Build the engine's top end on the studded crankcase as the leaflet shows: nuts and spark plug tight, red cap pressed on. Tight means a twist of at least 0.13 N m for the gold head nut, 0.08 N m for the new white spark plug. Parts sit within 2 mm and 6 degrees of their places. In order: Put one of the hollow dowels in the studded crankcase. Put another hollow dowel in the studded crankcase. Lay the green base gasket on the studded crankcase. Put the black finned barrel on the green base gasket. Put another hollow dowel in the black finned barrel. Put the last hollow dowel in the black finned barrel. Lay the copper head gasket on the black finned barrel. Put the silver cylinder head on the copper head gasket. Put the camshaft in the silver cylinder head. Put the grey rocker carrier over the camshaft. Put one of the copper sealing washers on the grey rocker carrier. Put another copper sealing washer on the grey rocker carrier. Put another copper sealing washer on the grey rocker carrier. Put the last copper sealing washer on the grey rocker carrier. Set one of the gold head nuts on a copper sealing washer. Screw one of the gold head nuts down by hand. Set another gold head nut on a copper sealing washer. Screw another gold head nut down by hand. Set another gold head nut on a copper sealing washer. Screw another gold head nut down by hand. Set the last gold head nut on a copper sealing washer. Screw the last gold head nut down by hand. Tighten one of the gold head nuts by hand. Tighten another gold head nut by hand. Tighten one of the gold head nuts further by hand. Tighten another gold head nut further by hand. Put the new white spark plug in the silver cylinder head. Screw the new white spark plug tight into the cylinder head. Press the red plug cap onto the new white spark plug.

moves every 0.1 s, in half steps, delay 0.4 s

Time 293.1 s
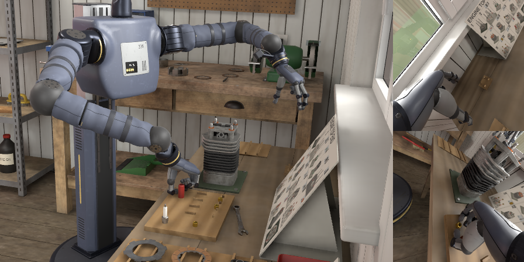C517 R498658587500600500575500567012t517528607i517565608m507544574r490540566l478539559e408582564 L588605671499600500426499568094t515508624i524399625m506399625r490459566l479461560e552553766

Ri500499500
Rt500499499i500498499m500500499
Rt501502497i501496497m500500497r500500497l501501498
hold
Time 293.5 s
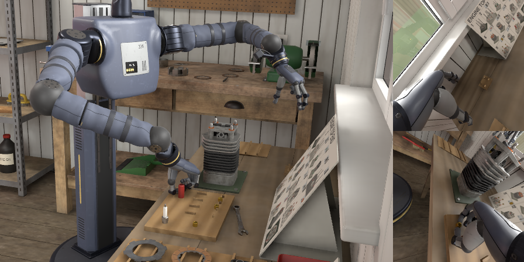C517 R498658587500600500575500567004t517533607i518559608m507544574r490540566l478539559e408582564 L588605671499600500426499568094t515508624i524399625m506399625r490459566l479461560e552553766

Rt501505498i501495498m500500497r500500497l501501497
Rt500503499m500500497r500500497
Rm500500497l500500498
Rm500500497r500500497l500500498
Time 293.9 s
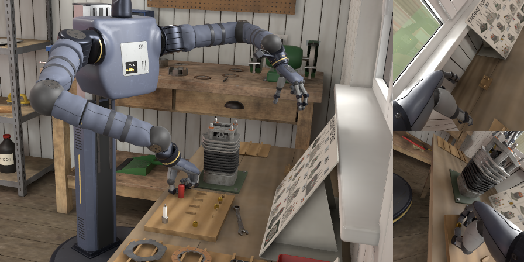C517 R498658587500600500575500567003t518533606i518558607m507544572r490540565l479539558e408582564 L588605671499600500426499568094t515508624i524399625m506399625r490459566l479461560e552553766

Rm500500497r500500497l500500498
hold
Rt499502499m500500497r500501497l500501498
hold
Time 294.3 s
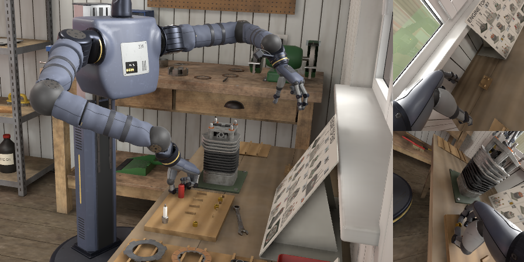C517 R498658587500600500575500567002t518534606i519558608m507544569r490540561l479540555e408582564 L588605671499600500426499568094t515508624i524399625m506399625r490459566l479461560e552553766

R500498500m500500497l500501498
R500488500e500490497
R501474501m500501498r500501499l500501499e500480494
R510456507500504500500
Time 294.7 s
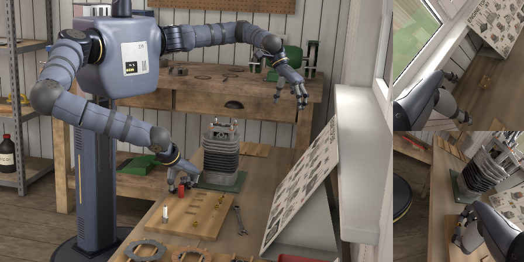C517 R498658587500600500575500567002t518534606i518558608m507544565r490540558l478540553e408582564 L588605671499600500426499568094t515508624i524399625m506399625r490459566l479461560e552553766

R519440512500506500500
R526426516500508500500r500501499
R531414520501508501500
R534410522501508501500e521458495
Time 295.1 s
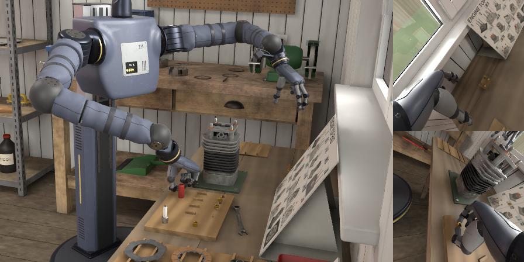C517 R498654587500600500575500566003t518534606i519558608m507545563r490541557l478541551e408578563 L588605671499600500426499568094t515508624i524399625m506399625r490459566l479461560e552553766

R534410519500510500500e525452496
R534408519500510500500
R532408521500510500500
R535410521500510500500
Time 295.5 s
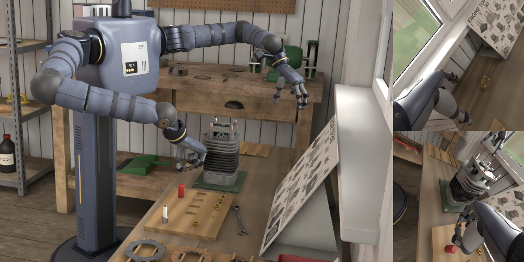C517 R504636591500600500579500562003t518534606i519558608m507545562r490542556l478542551e411571562 L588605671499600500426499568094t515508624i524399625m506399625r490459566l479461560e552553766

R539416522500510500500
R554440533500516500500
R572468543500520500500e569466516
R575496546500522500500
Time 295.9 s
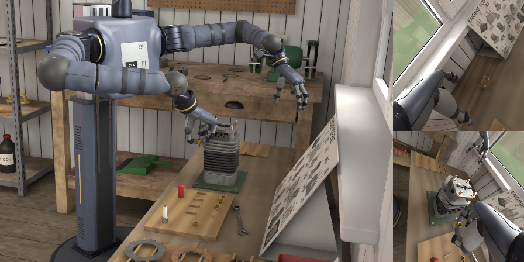C517 R512616595500600500583500555003t518534606i519558608m507545562r490542556l478542551e417562562 L588605671499600500426499568094t515508624i524399625m506399625r490459566l479461560e552553766

R569512540500520500500
R550516529500514500500
R528516517500508500500
R512510508500504497500
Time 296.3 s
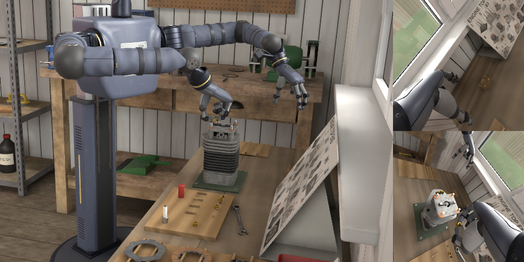C517 R525605603500600500590500544003t518534606i519558608m507545562r490542556l478542551e431555565 L588605671499600500426499568094t515508624i524399625m506399625r490459566l479461560e552553766

hold
hold
R499504499499500499500
R499510499498500496500
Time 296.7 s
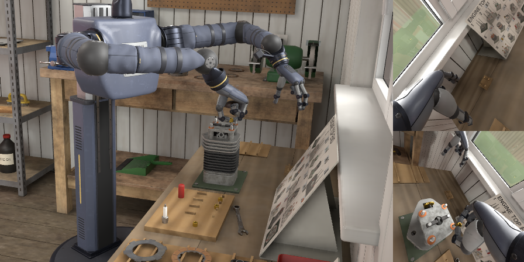C517 R535608609499600500593501535003t518534606i519558608m507545562r490542556l478542551e439555568 L588605671499600500426499568094t515508624i524399625m506399625r490459566l479461560e552553766

R497514500
R497514500
R499512499
R499514499
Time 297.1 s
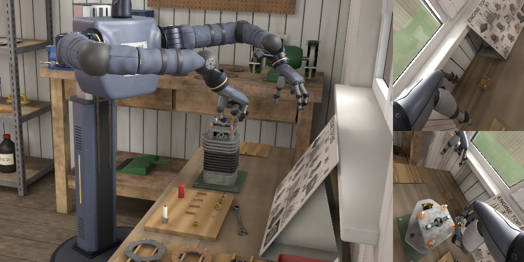C517 R535609609501600500594499535003t518534606i519558608m507545562r490542556l478542551e439556568 L588605671499600500426499568094t515508624i524399625m506399625r490459566l479461560e552553766

hold
Rt499501500i501494497r499501500
hold
hold
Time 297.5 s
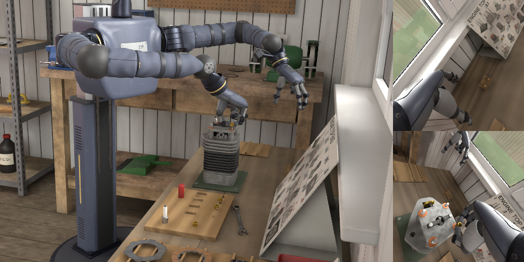C517 R535612609502600500594498535003t518534606i518558608m507545562r490542556l478542551e439558568 L588605671499600500426499568094t515508624i524399625m506399625r490459566l479461560e552553766

Ri501497498
Rt501500500i500501500r501500500
Rt501499500i500502500
Rt500497500i499503500
Rt500497500
R500500500t500499500
Ri500502500m500500501r500499501l500500501
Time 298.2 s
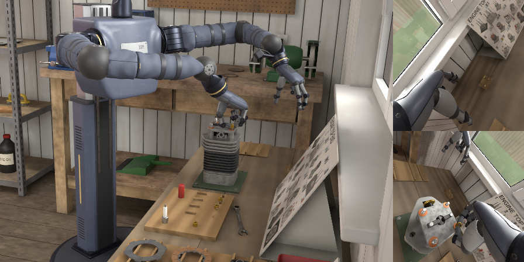C517 R535613609502600500594498535003t518534606i518559608m507545562r490543556l478542551e439558568 L588605671499600500426499568094t515508624i524399625m506399625r490459566l479461560e552553766

R500500500i500501500m500499505r500498504l501498503
Rm500498507r499499504l500499502
Rm500498508r500497504l501498505
Rm499500506r500499505l500499503
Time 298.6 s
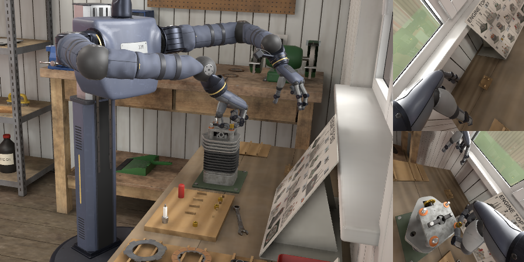C517 R534613609502600500594498535007t518531606i518562608m507545563r491543556l478542551e438558568 L588605671499600500426499568094t515508624i524399625m506399625r490459566l479461560e552553766

R499500504m499500505
R495500512500500503500m500500502r500501503l500500502
R486500512m500500502r500500502
R476500505r500500502
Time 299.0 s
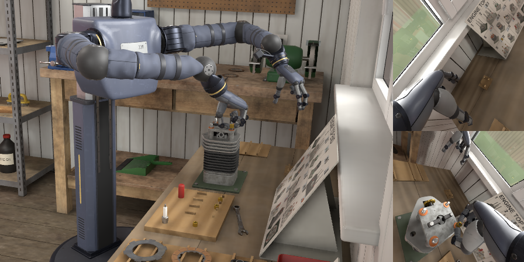C517 R534613609502600500594498535006t518532606i518563608m507543571r490540562l479539556e439558568 L588605671499600500426499568094t515508624i524399625m506399625r490459566l479461560e552553766

R481500494l500500502
R502498483
R511500475501500501500
R508500464e494498497
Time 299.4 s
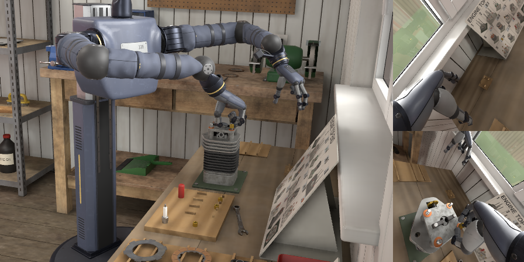C517 R532613611501600500594500535006t518532606i518563608m506543574r491540565l478539558e437557567 L589605671499600500426499568094t515508624i524399625m506399625r490459566l479461560e552553766

R515500468l501500500
R533502490500502500500i500495498
R532502515i500498499
R508498526
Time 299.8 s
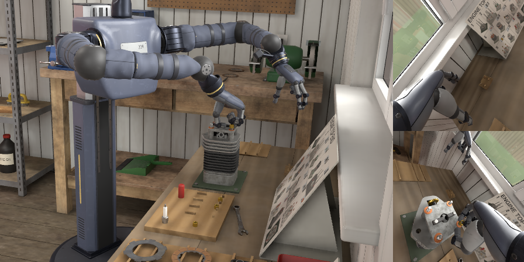C517 R533612607500600500593500536008t518532606i518566609m506543574r491540566l478539559e437558567 L589605672499600500426499568094t515508624i524399625m506399625r490459566l479461560e552553767

R492498527
R490498534
R483498528
R467498510t505502499
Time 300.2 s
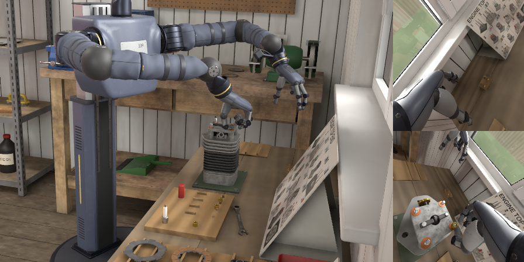C517 R537613607500600500594500535007t515531606i518562608m506543574r491540566l479539559e441558569 L589605671499600500426499568094t515508624i524399625m506399625r490459566l479461560e552552766

R468500488t502501499e467494486 L503502506
R492500476t500501500e484496494 L499500499
R507500471t499500500
R508500461
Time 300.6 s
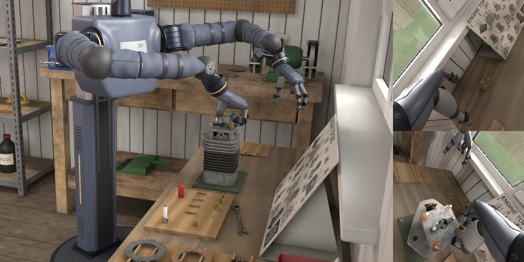C517 R533613611501600500594500535007t518531606i518562608m506543574r491540566l479539559e439557568 L588605671499600500426499568094t515508624i524399625m506399625r490459566l479461560e552552766

R518500462i499499500 L503502497
R537502477
R533502508i500497499 L498500493
R507498525i500499500
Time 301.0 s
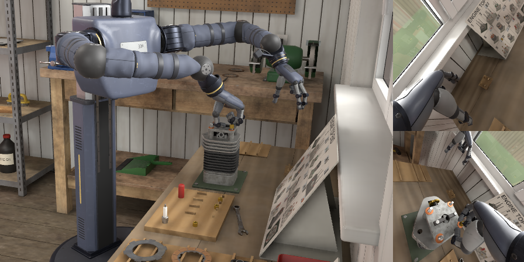C517 R532612609500600500593500536008t518532606i518566609m506543574r491540566l479539559e437557567 L588604672499600500426500568094t515508624i524399625m506399625r490459566l479461560e552553767

R492498533 L500500508
R490498534 L499498504
R482500529e496488499
R467500510t506502499
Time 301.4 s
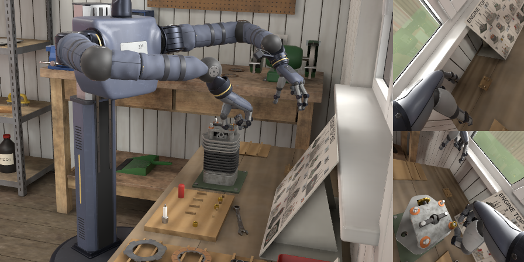C517 R537613607500600500594500535007t516531606i518563608m506543574r491540566l479539559e441558569 L589605670499600500427499568094t515508624i524399625m506399625r490459566l479461560e552553766

R471498487t502501499
R493500478
R504502471t499500500
R506502460
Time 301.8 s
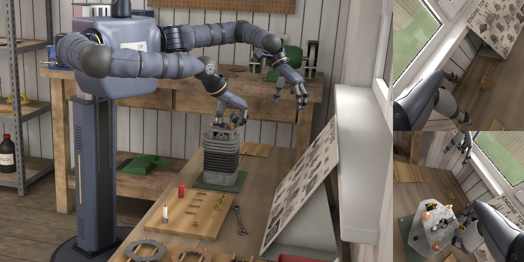C517 R533613611500600500594500535007t518531607i518563608m506543574r491540566l479539559e438556568 L589605671499600500426499568094t515508624i524399625m506399625r490459566l479461560e552553766

R518502462i499499499
R536504478i500495498 L500502492
R532502510
R507498525i500499500
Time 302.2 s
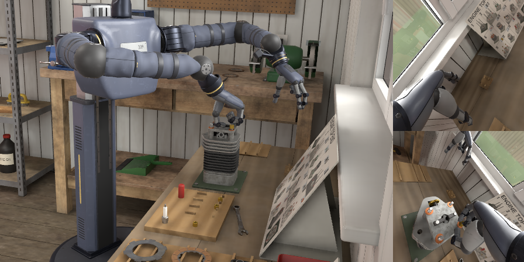C517 R532612609501600500593499536009t518531606i518567610m506543574r491540566l479539559e437557567 L588604672499600500426500568094t515508624i524399625m506399625r490459566l479461560e552553767

R493498532
R492498536
R483500528t505502499
R468500509e471492487 L502500504
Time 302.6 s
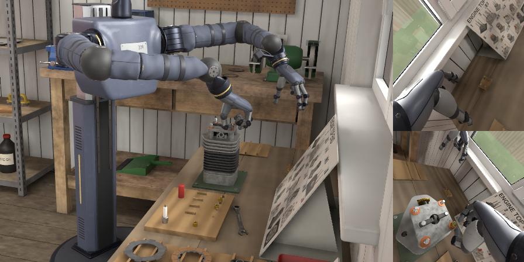C517 R537613607500600500594500535007t516531607i518562608m506543574r491540566l479539559e441558569 L589605671499600500426499568094t515508624i524399625m506399625r490459566l479461560e552553766

R470498486e467488486
R492498476e488500495
R506502473t499500500e500504500
R508502461
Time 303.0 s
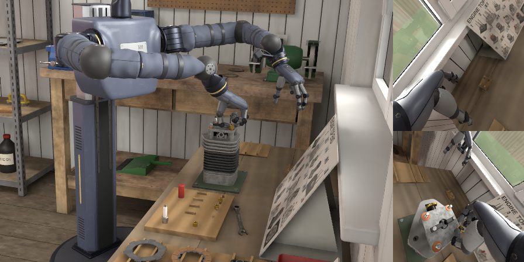C517 R533613611500600500594500535007t518531606i518563608m506543574r491540566l479539559e439557568 L589605671499600500426499568094t515508624i524399625m506399625r490459566l479461560e552553766

R519502461
R536504475 L501500490
R532502510
R507496525
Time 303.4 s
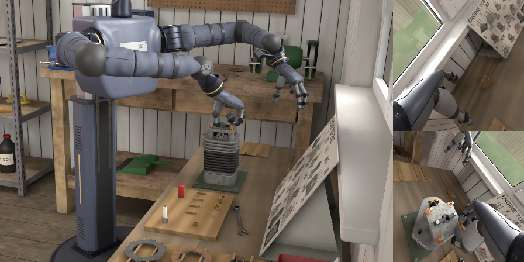C517 R532612609501600500593499536008t518532606i518566609m506543574r491540566l479539559e437556567 L588605672499600500426500568094t515508624i524399625m506399625r490459566l479461560e552553767

R492496533 L500500508
R492498536t502500500
R483500528t506501499
R467500510t506502499 L502500504
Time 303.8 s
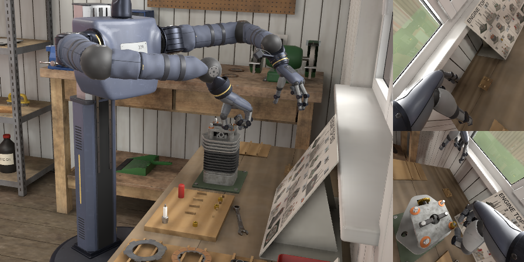C517 R537613607500600500594500535007t516531606i518563608m506543574r491540566l479539559e441557569 L589605670499600500427499568094t515508624i524399625m506399625r490459566l479461560e552553766

R470500489t502501499
R493500478
R506500470t499500500 L497498494
R508500461
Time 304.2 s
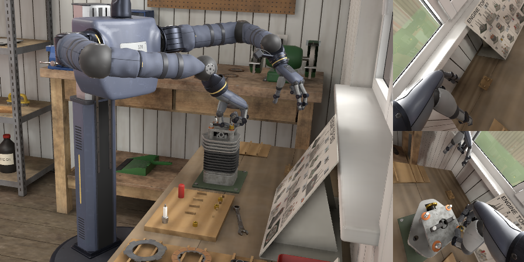C517 R533613611500600500594500535007t518531606i518563608m506543574r491540566l479539559e438556568 L589605671499600500426499568094t515508624i524399625m506399625r490459566l479461560e552553766

R518502462e506494503
R534504483i500495498e529494513 L500502492
R532500510e535498515
R507498525i500499500e512502505
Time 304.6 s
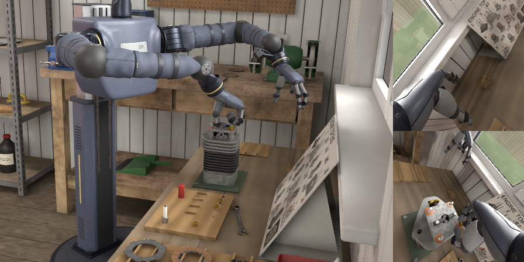C517 R532612608501600500593500536008t518532606i518567609m506543574r491540566l479539559e437557567 L588604672499600500426500568094t515508624i524399625m506399625r490459566l479461560e552553767

R493498532e500498500 L502500507
R490500534
R483500528t505501500 L497498500
R467500510t506502499 L500500506
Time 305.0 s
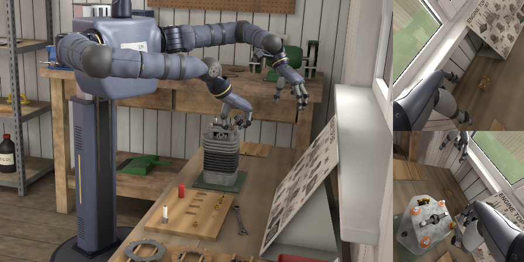C517 R537613607500600500594500535007t516531607i518562608m506543574r491540566l479539559e441557569 L589605670499600500426499568094t515508624i524399625m506399625r490459566l479461560e552553766

R470498489t502501499
R490500478t500500499
R506500470 L497498494
R508502461t499500500
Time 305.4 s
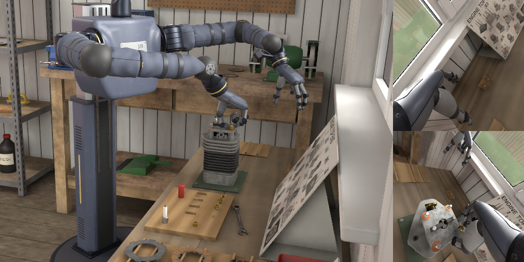C517 R533613611500600500594500535007t518531607i518563608m506543574r491540566l479539559e439556568 L589605671499600500426499568094t515508624i524399625m506399625r490459566l479461560e552553766

R521502462
R538502473 L501502490
R531502504i500497498
R505500524i500499499e513490506
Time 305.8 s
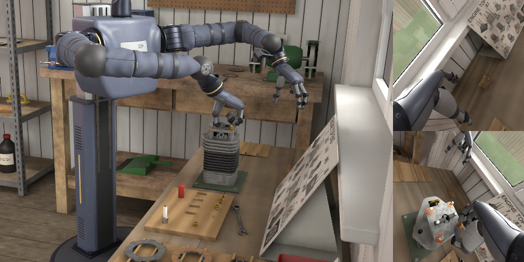C517 R532612610500600500593500537008t518531606i518565609m506543574r491540566l479539559e437557567 L588604672499600500426500568094t515508624i524399625m506399625r490459566l479461560e552553767

R492498527 L500498508
L500498506
hold
L501502501
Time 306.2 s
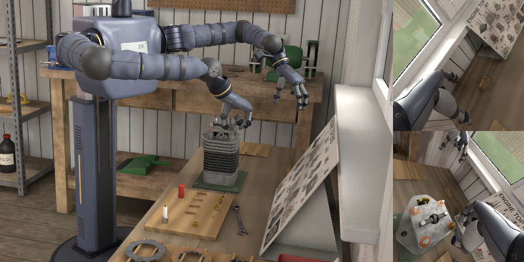C517 R537613607500600500594500535007t517530607i518562607m506543574r491540566l479539559e441557569 L588605670499600500427499568094t515508624i524399625m506399625r490459566l479461560e553553766

Rt502502498
R502498513
R501498523 L499500499
R490498523t502503498
